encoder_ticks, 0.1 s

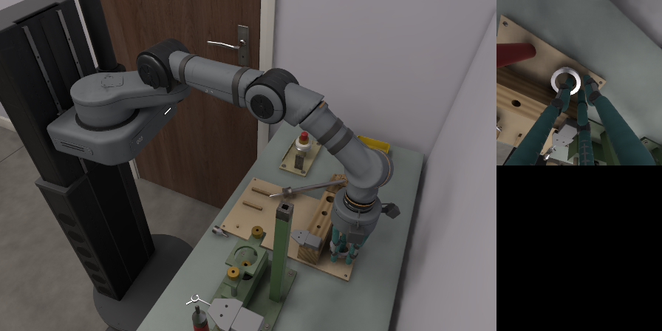R joints -34 45 80 41 -19 69 80, 687 -10 20, 0 0 -100, 94 -34 0, 27. Torso joints 800. Base. Camera 654 -574 805, -26 68 -68, 93 36 0
1659,2563,2954,2518,1828,2838,2956,27,800,0,0,2048

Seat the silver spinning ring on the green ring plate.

1659,2563,2954,2518,1827,2838,2956,8,800,0,0,2048
